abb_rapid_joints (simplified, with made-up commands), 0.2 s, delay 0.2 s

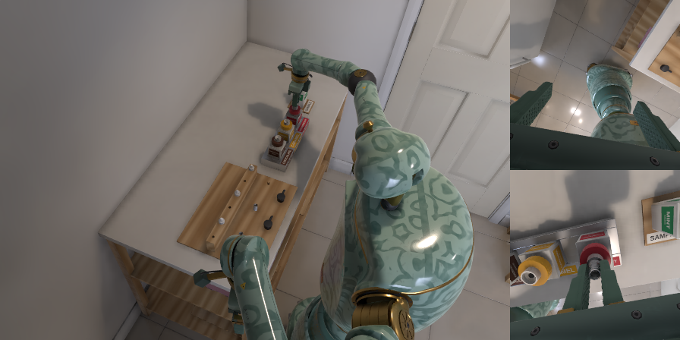R joints 34 89 -46 53 128 -89 2, 295 -747 153, 1 0 -100, -24 -97 -1, 16. L joints 143 53 -108 123 160 -112 103, 350 218 408, 0 0 -100, 0 -100 0, 110. Torso joints 346. Base. Camera 300 562 1292, 7 -63 -77, -99 -15 3
T_ROB_R: MoveAbsJ [33.8,89.3,-46.1,53.2,127.6,-88.5,2.0], v10, fine, tool0;
T_ROB_R: g_MoveTo 15.6;
T_ROB_L: MoveAbsJ [142.8,52.5,-108.5,123.3,159.7,-112.0,103.3], v10, fine, tool0;
T_ROB_L: g_MoveTo 110.0;
Set_torso [345.9];
Set_base [0.0,0.0,0.0];

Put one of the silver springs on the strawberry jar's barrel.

T_ROB_R: MoveAbsJ [33.8,88.7,-46.1,52.6,127.2,-88.1,1.7], v20, fine, tool0;
T_ROB_R: g_MoveTo 12.1;
T_ROB_L: MoveAbsJ [142.8,52.5,-108.4,123.3,159.7,-111.9,103.3], v10, fine, tool0;
Set_base [0.0,-0.1,0.0];
